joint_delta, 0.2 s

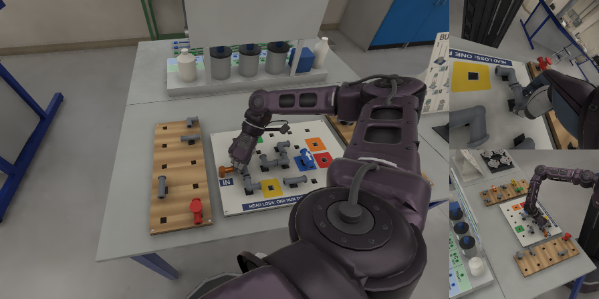R joints 67 80 -92 99 121 -67 -100, 340 -318 36, 1 -1 -100, -26 97 -2, 13, tips 13 20 105, 12 55 106, 5 37 60, -8 34 53, -18 33 48. Torso joints 646. Base. Head -40 52. Camera 108 -51 562, 48 -39 -78, -64 -77 0

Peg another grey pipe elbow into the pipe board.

R494498498497500505495487t500504499i500497499m500500501r500500500l500500500 B500500500
